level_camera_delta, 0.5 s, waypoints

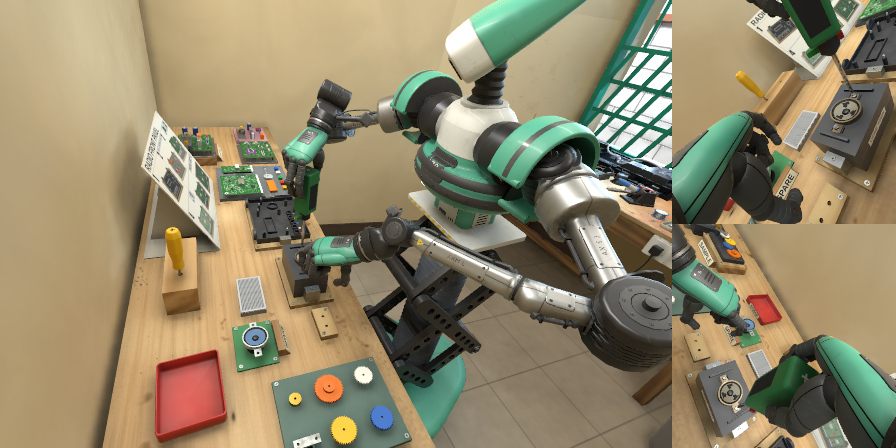R -28 375 695, 1 100 -3, -58 -2 -81, 36, tips 16 19 124, 24 70 125, 7 70 125, -10 43 56, -22 42 51. L 25 498 542, -19 98 6, 94 20 -26, 40, tips 15 -9 116, 15 -84 116, 6 -44 74, -10 -40 66, -21 -39 60. Base. Camera 630, 7 55 83, 99 -12 0

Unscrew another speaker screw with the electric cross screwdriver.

R500516501500500500485t503537487i497481494m499483493r500499500l500500500 L500500500500500500501t500500500i500499500m500500500r500500500l501500500 B500500500
